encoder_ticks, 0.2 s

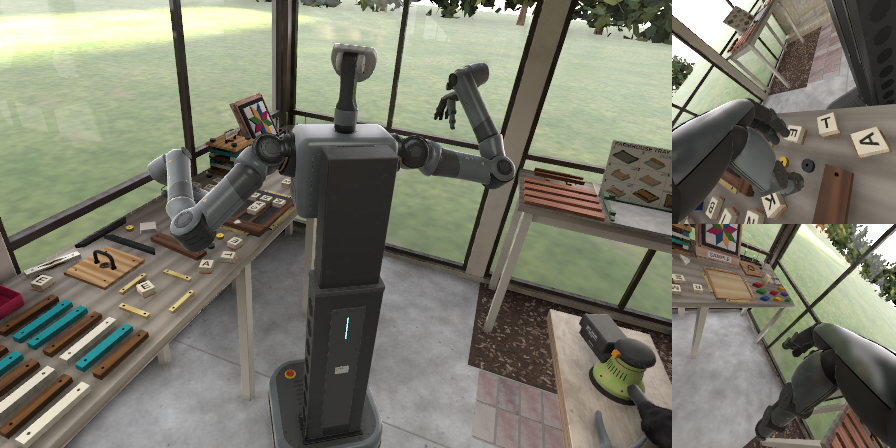R joints -27 73 70 125 93 -98 15, 361 -487 1296, 0 0 -100, 100 0 0, 96, tips 17 -13 122, 29 106 123, 6 107 125, -18 107 121. L joints -44 45 41 131 101 -97 -83, 241 423 984, 5 1 -100, -11 99 0, 54, tips 17 -11 123, 27 -82 125, 6 -82 125, -13 -41 66. Torso joints 745. Base. Camera -1075 324 1744, 83 -24 -51, -23 -97 8
1746,2876,2843,3475,3106,933,2221,96,17,-13,122,29,106,123,6,107,125,-18,107,121,1549,2555,2517,3533,3191,944,1105,54,17,-11,123,27,-82,125,6,-82,125,-13,-41,66,745,0,0,2048

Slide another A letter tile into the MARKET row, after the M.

1746,2875,2843,3475,3106,933,2221,96,17,-13,122,29,106,124,6,107,125,-18,107,121,1492,2532,2484,3534,3163,914,973,54,17,-12,123,26,-82,125,6,-82,125,-13,-41,66,745,0,0,2048
